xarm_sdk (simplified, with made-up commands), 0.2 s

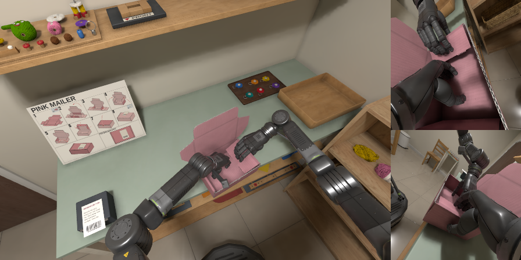R 507 -169 874, -8 35 -93, -21 91 36, 53, tips 15 12 124, 21 80 125, 4 80 125, -12 79 121, -28 82 110. L 493 -44 837, 1 0 -100, -47 88 0, 60, tips 16 -9 124, 21 -85 125, 4 -85 125, -12 -85 122, -28 -87 109. Base. Camera 169 130 1640, 58 -13 -80, -28 -96 -4
right.set_servo_cartesian([506.8, -169.3, 874.4, 159.0, 0.2, -167.4])
right.set_gripper_position(465)
right.move_thumb(14.6, 12.4, 124.5)
right.move_index(20.8, 79.9, 124.9)
right.move_middle(4.1, 80.0, 125.4)
right.move_ring(-12.1, 79.3, 121.3)
right.move_little(-27.7, 81.9, 109.7)
left.set_servo_cartesian([492.6, -44.1, 837.2, -179.8, 0.4, -152.2])
left.set_gripper_position(534)
left.move_thumb(16.2, -9.3, 124.4)
left.move_index(21.2, -84.7, 125.3)
left.move_middle(3.9, -84.5, 125.0)
left.move_ring(-12.1, -84.9, 121.7)
left.move_little(-27.8, -86.8, 109.0)
base.move(0.0, 0.0, 0.0)

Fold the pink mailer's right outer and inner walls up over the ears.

right.set_servo_cartesian([505.7, -167.7, 861.8, 169.0, 0.1, -167.3])
right.set_gripper_position(393)
right.move_thumb(15.2, 19.9, 124.0)
right.move_index(20.8, 76.8, 125.4)
right.move_middle(4.1, 78.9, 125.5)
right.move_ring(-12.1, 74.3, 121.3)
right.move_little(-27.7, 77.1, 109.1)
left.set_servo_cartesian([491.0, -43.0, 831.3, -180.0, 0.3, -152.2])
left.move_thumb(16.2, -9.9, 124.9)
left.move_index(21.6, -84.8, 125.4)
left.move_middle(4.0, -84.5, 125.9)
left.move_ring(-12.1, -84.8, 121.6)
left.move_little(-28.0, -86.9, 109.0)
base.move(0.0, 0.1, 0.0)
